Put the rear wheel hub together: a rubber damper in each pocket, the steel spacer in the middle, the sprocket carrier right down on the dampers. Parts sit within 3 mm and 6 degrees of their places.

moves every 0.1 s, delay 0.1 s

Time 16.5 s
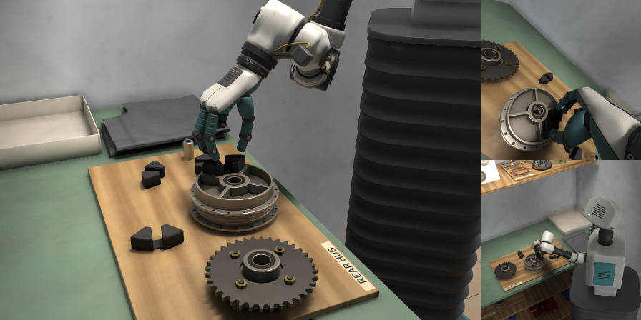C525 R494588446500600499411500454038t515520625i524573626m506573625r490540566l479539559e543573527

R501508500501502500500
R501511500
R501513501
R501515501500500500500
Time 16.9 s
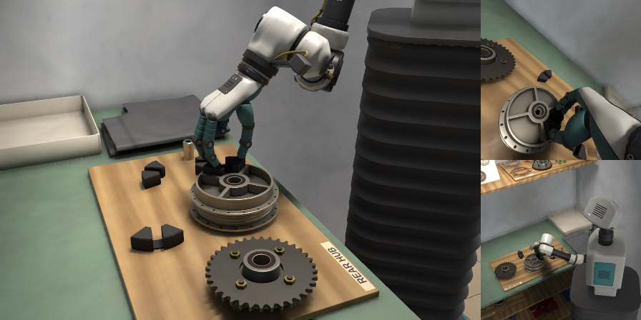C525 R494591446500600500410500457038t516520625i524573626m506573625r490540566l479539559e545573525

R501514501
R501512500
R502513500t500501500
R502514500
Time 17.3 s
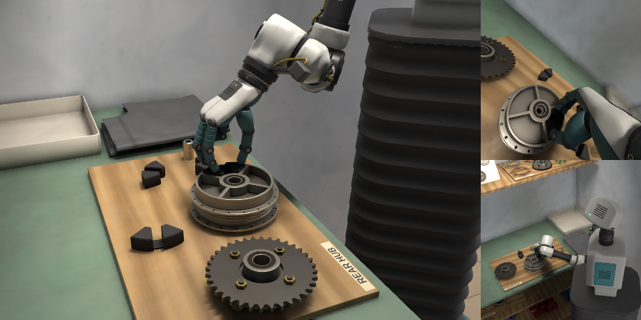C525 R494593446500600499409499458038t515519624i524573625m506573625r490540566l479539559e546573526

R501514500
Rt500501500
Rt501502500
Rm500501501
hold
